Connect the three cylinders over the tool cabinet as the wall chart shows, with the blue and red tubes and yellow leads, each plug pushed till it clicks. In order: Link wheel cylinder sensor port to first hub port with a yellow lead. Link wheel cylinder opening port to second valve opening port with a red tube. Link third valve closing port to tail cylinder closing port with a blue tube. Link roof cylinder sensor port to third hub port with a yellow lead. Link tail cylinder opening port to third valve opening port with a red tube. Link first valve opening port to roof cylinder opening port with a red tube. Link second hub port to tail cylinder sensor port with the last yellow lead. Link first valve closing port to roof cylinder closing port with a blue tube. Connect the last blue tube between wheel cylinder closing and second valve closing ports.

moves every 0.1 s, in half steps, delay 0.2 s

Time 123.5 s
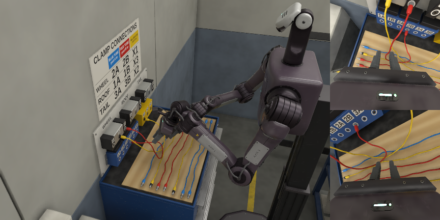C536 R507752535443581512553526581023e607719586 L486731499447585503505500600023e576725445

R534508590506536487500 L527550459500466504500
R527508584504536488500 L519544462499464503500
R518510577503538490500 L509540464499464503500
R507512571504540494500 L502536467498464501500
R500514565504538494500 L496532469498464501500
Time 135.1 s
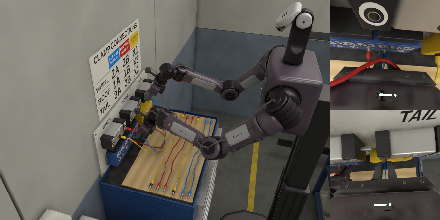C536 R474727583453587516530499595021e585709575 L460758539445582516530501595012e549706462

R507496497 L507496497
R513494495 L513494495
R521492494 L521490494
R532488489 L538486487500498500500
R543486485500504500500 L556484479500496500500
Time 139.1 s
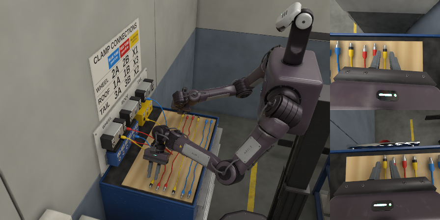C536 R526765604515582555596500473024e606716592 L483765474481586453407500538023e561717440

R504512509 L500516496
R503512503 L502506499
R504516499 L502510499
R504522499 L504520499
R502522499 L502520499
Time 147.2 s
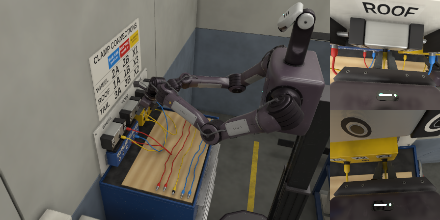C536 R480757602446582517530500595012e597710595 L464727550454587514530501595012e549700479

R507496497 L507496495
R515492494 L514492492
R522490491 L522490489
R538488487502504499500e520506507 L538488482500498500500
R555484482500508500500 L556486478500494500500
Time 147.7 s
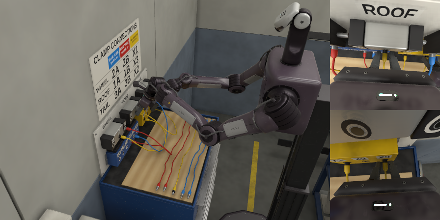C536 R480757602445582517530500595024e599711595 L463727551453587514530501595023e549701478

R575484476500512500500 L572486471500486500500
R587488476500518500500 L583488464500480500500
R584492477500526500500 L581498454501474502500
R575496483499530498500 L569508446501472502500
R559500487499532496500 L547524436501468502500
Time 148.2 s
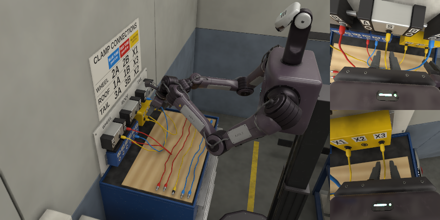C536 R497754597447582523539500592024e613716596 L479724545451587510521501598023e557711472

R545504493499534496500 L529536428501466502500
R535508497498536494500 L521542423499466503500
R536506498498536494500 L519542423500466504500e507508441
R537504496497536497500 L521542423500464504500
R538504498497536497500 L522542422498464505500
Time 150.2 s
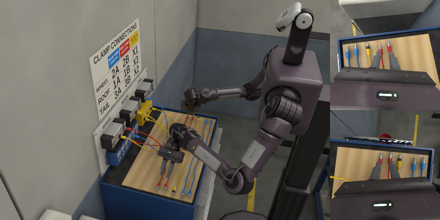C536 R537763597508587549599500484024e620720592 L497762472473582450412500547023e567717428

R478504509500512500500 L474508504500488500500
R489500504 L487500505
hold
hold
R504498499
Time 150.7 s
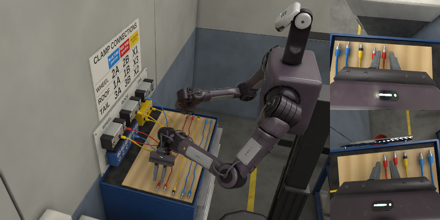C536 R532765600517587547595499468024e612720590 L490766470482582445405501532023e563716434

hold
hold
R499500503 L499500503
R501500502
hold
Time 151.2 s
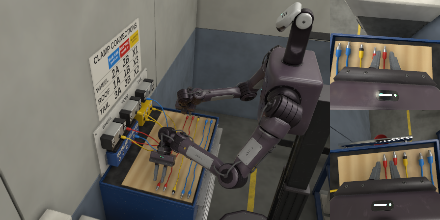C536 R532765600516587547595500468024e612719590 L490766470482582446405500532023e563716434

hold
R506512504 L503510497
R507526508 L503520497
R507530506 L504526499
R503526503501500502500 L502524499
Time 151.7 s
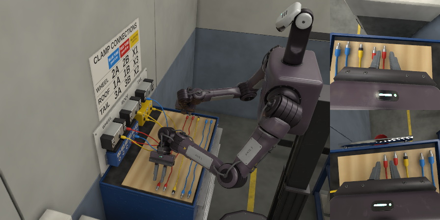C536 R532766600516587547595500468024e613720590 L490767470482582446405500532023e563716435

R503522501 L502522499503500501500
R502516499 L502516499
R504508499 L502508499
hold
hold
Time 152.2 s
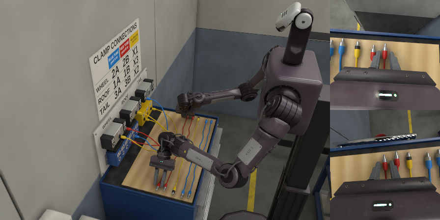C536 R532773601516586548595500468024e613720590 L490773470482582446405500532023e564717436

R502504499500500500476 L502504499500500500476
hold
hold
hold
hold
hold
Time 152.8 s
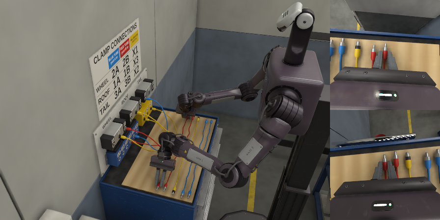C536 R533773601516586548595500468013e613720590 L490773470481582446405499532013e564717436

L500502500
R497498499500496500500 L501496502500504500500
R497488497500490500500 L500488504500510500500
R494470496500480500500 L503474514500518500500
R493454494500472500500 L510464526500526500500
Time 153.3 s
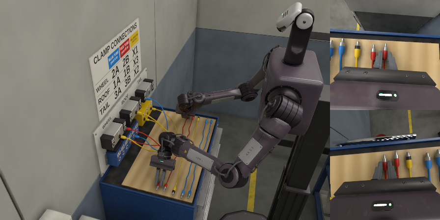C536 R532773601515586548595500470013e613720590 L490773470480582446406500534012e564717436

R492446497500468500500 L520462539500532500500
R487444499500466500500 L525466552500534500500
R482442503500466500500e502502499 L525468563500536500500
R480442504500464500500 L524470566500536500500
R481442501500464500500 L524472566500534500500
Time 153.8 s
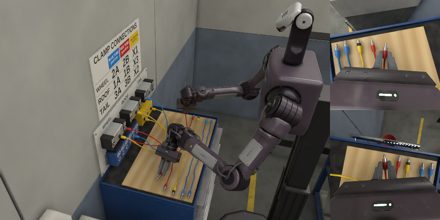C536 R529760600501586550600500498013e616719593 L494764481466582454419500559012e564717432

R481442501500464500500 L526470565500534500500
R482442503500464500500 L528470564500536500500
R482444503500464500500 L527474562502536499500
R480448504500464500500 L525480561502534499500
R476454505502464499500 L522484560500534500500
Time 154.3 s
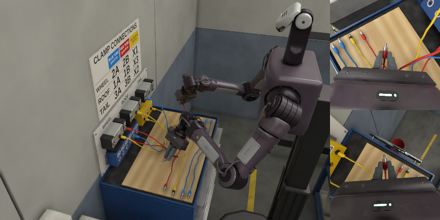C536 R523745602484587547595500532013e617721591 L500756499453582467443500582012e563716433

R474458506503464501500 L517488558501536502500
R474460506501464502500 L517492558501536502500
R474460506500466500500 L519492557500534500500
R474460506500466500500 L518492555502534499500
R474460506500464500500 L516492556502536499500
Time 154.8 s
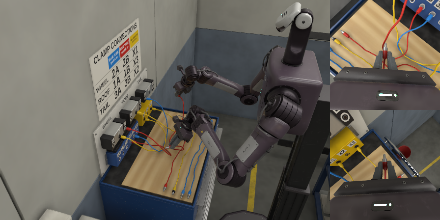C536 R516733603469586539578500562013e615722585 L506753516444582485474500596012e562716437

R476462505500464500500 L516492556500536500500
R474464506500466500500 L509494555500534500500
R473470507500468500500 L497496551500532500500
R471480508503474501500 L470502544502526499500
R469492508503478501500 L440506537503520501500
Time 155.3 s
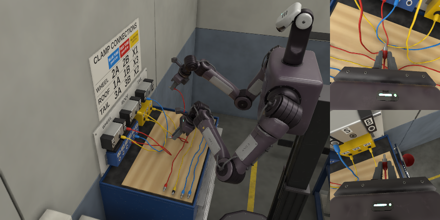C536 R508723605458587526553500585013e605722574 L508751531443582504506500600012e562718442

R467500509500482500500 L418508533501518502500e475486540
R465504510500486500500 L409510530500516500500
R465508510500488500500 L406512529502514499500
R466510512500488500500 L407512527503512501500
R470512510501490502500 L418508522501508502500
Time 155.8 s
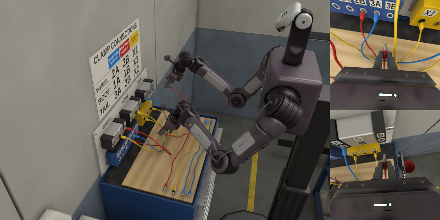C536 R498723608454587519537499593013e597718572 L489754542445582514525500597012e559716451

R473516509501494502500 L434506518500506500500
R481516506 L457504511
R488510503 L475502503
R496504500 L488500498
hold
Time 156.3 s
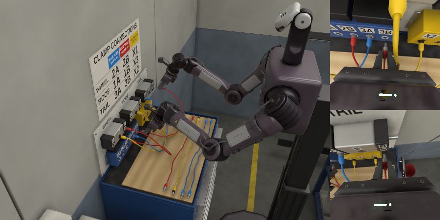C536 R490727611452586516531499595013e593715576 L471757547446582518531500595012e551709462

hold
R503498497
hold
hold
R503496497
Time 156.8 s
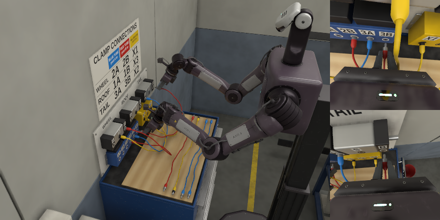C536 R490728611452586516531499595013e593715577 L470757547445582518531500595012e551708463

R504496494
hold
hold
hold
hold
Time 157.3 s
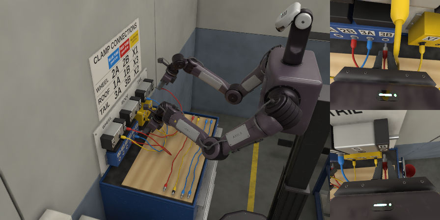C536 R490727611452586516531499595013e593715577 L470757547445582518531500595012e551708463

hold
L499498498
R497496499 L497498499
R494496500 L495496498
R492496501 L493496499
R492498501 L491498499
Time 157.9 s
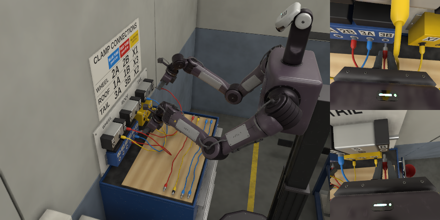C536 R490727611452586516531499595013e593715577 L470757548445582518531500595012e551708463

R494500500 L491498499
R494500500 L493500499
R494500500 L494500500
R494498500 L494498500
R494496500 L492494501500500500500
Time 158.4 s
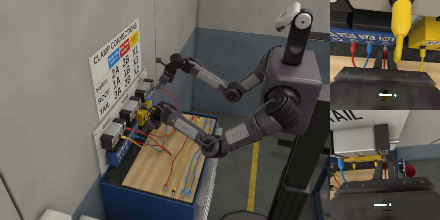C536 R487728612452586516531499595013e591713578 L467758548445582518531500595012e550707465

R490494502 L488494503
R486494503501500504500 L484492504503500501500
R484494504 L483492505503500503500
R484494504500500506500 L483492505
R481494506 L479490506503498503500
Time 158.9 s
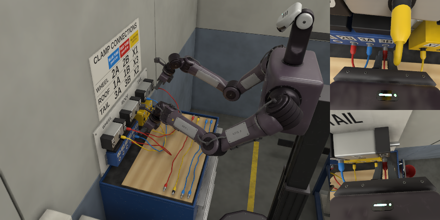C536 R485728613453587516531499595013e590712580 L466758548445581518531500595012e549705466

R479494506 L475492508
R475494508502500506500 L471492508503500501500
R481494506 L474492506
R481494506
hold
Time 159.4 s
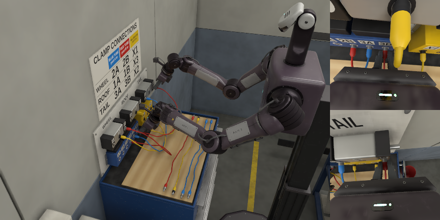C536 R484728613452587516530500595013e589710581 L464758549443580518531500595012e548704468

hold
hold
hold
R490496502501500504500 L488496503
R500498500500500500511 L498498501501500502512
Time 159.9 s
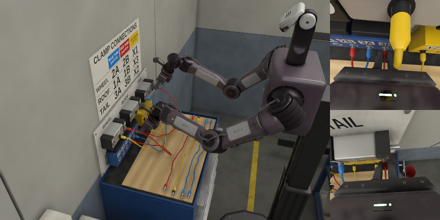C536 R484728613452587516530499595013e588710581 L464757549444581518531500595012e548704469

L499498498
R499498498
hold
hold
hold
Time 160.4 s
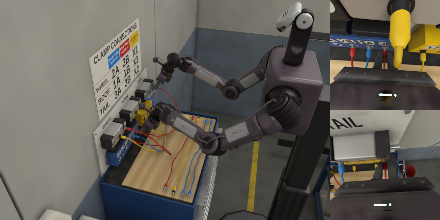C536 R484728613453587515530500595015e588710580 L464757549443580518531500595018e548705466

R507496495 L505496496
R514492492 L512492493
R522490491 L520490492
R533486487500502500500 L539486484499498496500e506510483
R545486484500504500500 L559482476499494496500
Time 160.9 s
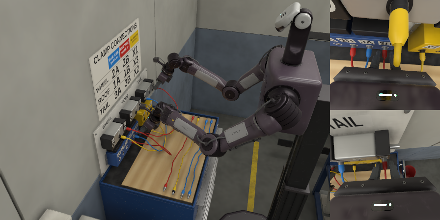C536 R485727613452587516530500595024e589711580 L465757549443580518531500595024e549706465

R555486482500508500500 L582484469499490498500
R562488482500512500500 L598486465500488500500
R562490483500514500500 L605488462500486500500
R559494485500514500500 L603488461500484500500
R554502485499516498500 L592492456499482498500
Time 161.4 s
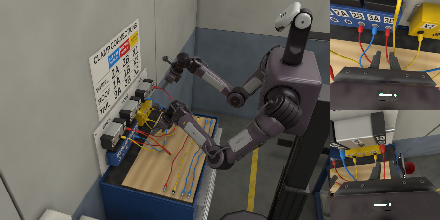C536 R498724609453586519537500593024e596718573 L485753542442580514524500597024e555713455

R552510485499520498500 L576496452499478498500
R550522484500528500500e546516518 L548500444499472498500
R547534483500534500500e552512533 L523504435499466498500
R545542484499536498500 L508508428499464498500
R544546487499536498500 L500508425499462498500
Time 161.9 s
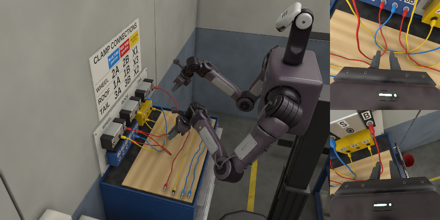C536 R513727605458586528556500583024e608724572 L503751529441581502503500600024e561717442

R543546485500536500500 L497508424499462498500
R543546485500538500500 L498506425499462498500
R543544485500538500500 L497506428500462500500
R542544485498538501500 L497508428500462500500
R537540490498538501500 L496512432499462498500
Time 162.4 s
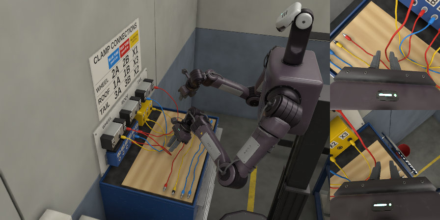C536 R524740601471587541581499558024e623724584 L503753509445582481467500595024e563716435

R529538492500538500500 L496516437500462500500
R525536497500536500500 L494518442500464500500
R521534498500536500500 L494518442500464500500
R521532498500538500500 L495518444500462500500
R523532497500538500500 L495518444500462500500
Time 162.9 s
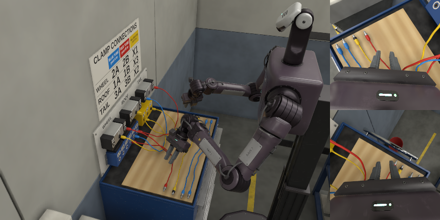C536 R533751599487587548597500526024e626722592 L501758492456582464437500577024e564716430

R523534497500538500500 L495518444500462500500
R523534497500536500500 L497516443498462501500
R523532497500536500500 L495516446498464501500
R519528499500534500500 L497516449500468500500
R514522498500524500500 L498512464500476500500
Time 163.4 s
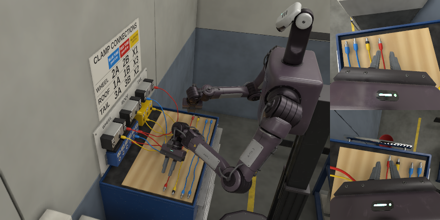C536 R538761599505587550599500490024e624721593 L499763476471582450413500550024e565716429

R510512498498514501500 L499506477500484500500
R506504500498508501500
R504500500500502500500 L503500497
hold
hold
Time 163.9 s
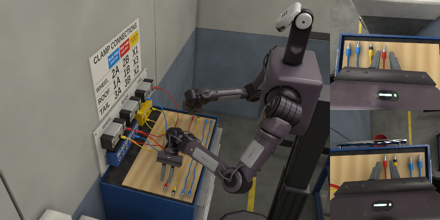C536 R541765599514587548596500473024e622721591 L498765469480582446406500535024e566717429

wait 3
R501500502 L504496499
hold
R502498499
hold
hold
R504512505 L501512497
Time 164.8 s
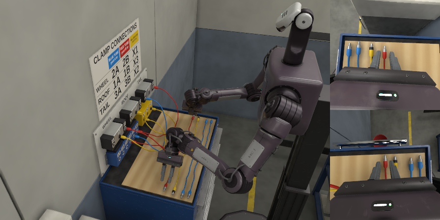C536 R540765599514587548596500474024e622721591 L499765469480582446406500535024e566716428

R506526509501500502500 L499524498
R505530507 L500528500
R503526503 L502526499501500502500
R502522499 L502522499
R502516499 L502516499
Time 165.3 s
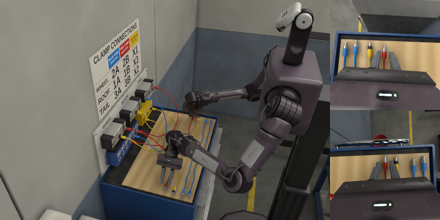C536 R541771600513587548596500473024e623721592 L498770469480582446406500535024e567717429

R502508499 L502508499
L504504499
hold
R502502499500500500476 L502504499500500500476
hold
hold
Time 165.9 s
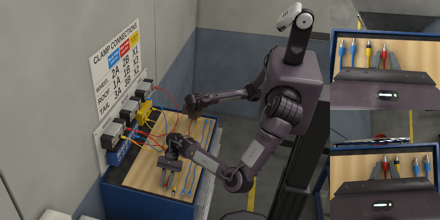C536 R541773600513587548596501473024e623721592 L498773469480582446406499535024e567717430

L502504499
hold
hold
hold
hold
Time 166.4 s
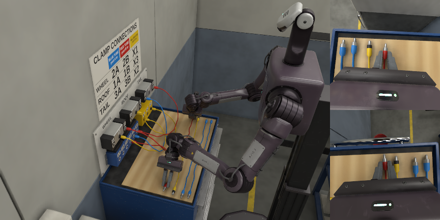C536 R541773600513587548596501473013e623721591 L499773469480582446406500535012e567717430

L500502500
R499496498500496500500 L499496503500504500500
R496486495500490500500 L500488504500510500500
R491466489500480500500 L499472509500520500500
R485448478500472500500 L503462514500528500500
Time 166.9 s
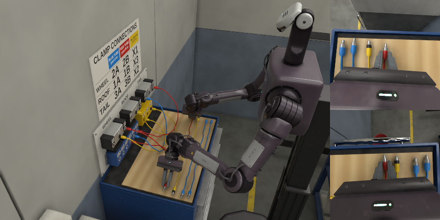C536 R540773600512587549597500476012e623721592 L498773469479582446407500537012e567717430

R475436465500466500500 L505462517501532502500
R464432454500464500500 L505466522500536500500
R458430450500464500500 L501468523500538500500e510500487
R454430450500462500500 L500468526500538500500
R454428450500462500500e461502473 L502468525500536500500
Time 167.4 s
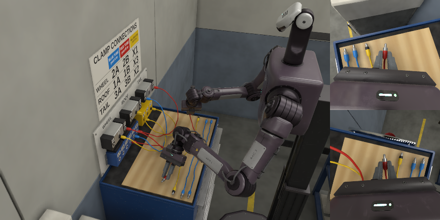C536 R533758592497587550600500505012e621721592 L498764474464582455422500562012e568716424

R458428448500462500500e459502469 L502468525500536500500
R458434450500462500500e458500470 L503472525500538500500
R455438453500464500500e458496470 L503476523500538500500
R454448456500464500500e460494471 L500482522500538500500
R453456459501462502500e463494472 L500488522500536500500
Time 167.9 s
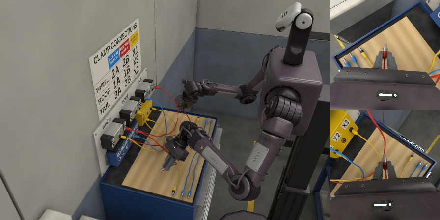C536 R520739578480587546592500540012e611721585 L498756481451582470449500586012e571716420

R452460461501462502500 L501490523500536500500
R455462462500462500500 L501490523500538500500
R455462462500462500500 L501492523501538502500
R454462460500464500500 L499492520501536502500
R453464463498464501500 L497492520500536500500
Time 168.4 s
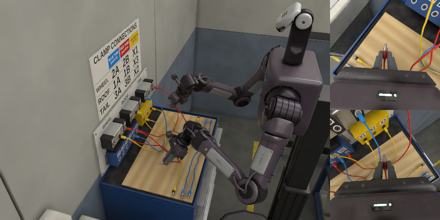C536 R507728566465587536571500570012e601720577 L497753487444582489482500598012e577717418

R454468467499464503500 L490494523500536500500
R453478480501470502500 L467498526500530500500
R453490495500476500500 L445504529500524500500
R454504508500480500500 L420508532500520500500
R455512516500484500500 L406510534500516500500
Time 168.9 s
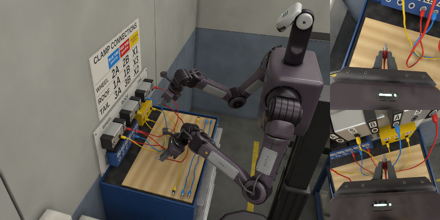C536 R493720558456587523546500589012e592716569 L492752493443582508514500599012e585722424

R455512518500486500500 L401510533501514502500
R457514515499486503500 L405510532501512502500
R460516514499490503500 L415510525501510502500
R467520513500494500500 L431508521501506502500
R478518509500496500500 L454504514
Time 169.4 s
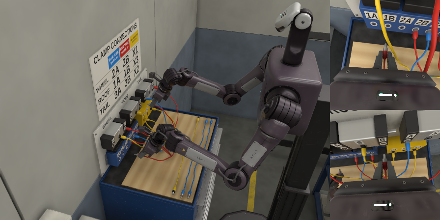C536 R479724562453587516533500595012e586711569 L466756502445582516528500596012e570721439

R487512505 L475502508500500500500
L492500501
hold
hold
hold
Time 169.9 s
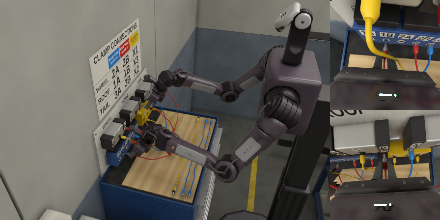C536 R474727563452587515530500595012e583708571 L456758505445582517530500595012e561717445

hold
L501498502
R500498504 L497496503
R496496506 L495496504
R493498505 L493496505
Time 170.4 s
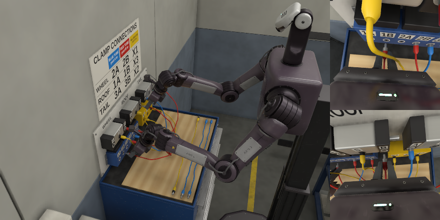C536 R474727564452587515530500595012e583708571 L456758505445582517530500595012e561717445

R493500503 L493498505
R493502503 L493500505
R495500504 L495500504
R495500504 L494500502
R493498505 L493496503
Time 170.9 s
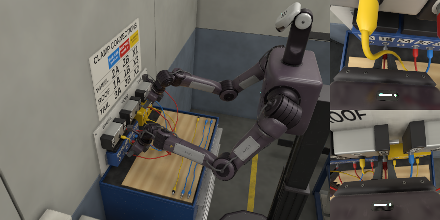C536 R471728565453587515531500595012e582707572 L454758506445582517530500596012e559716446

R491496506501500502500 L491494504500500500500
R490496506 L487492505501500502500
R486496508501500504500 L483492507501500504500
R485496506502500506500 L483492507501500504500
R483496507500500506500 L481492507501500504500
